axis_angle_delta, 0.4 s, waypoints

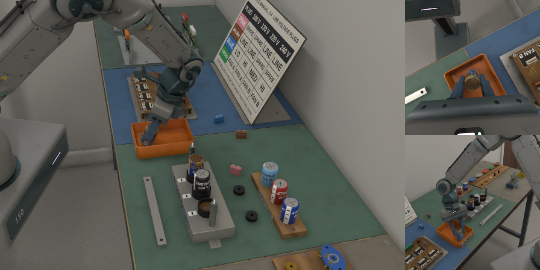R 388 242 895, -37 0 -93, 1 100 0, 34. Base. Camera 620 -697 1592, -8 80 -59, 99 14 4

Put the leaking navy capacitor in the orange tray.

position: 0.0 0.0 -0.1; gripper: 4.6
base: 0.0 0.0 0.0
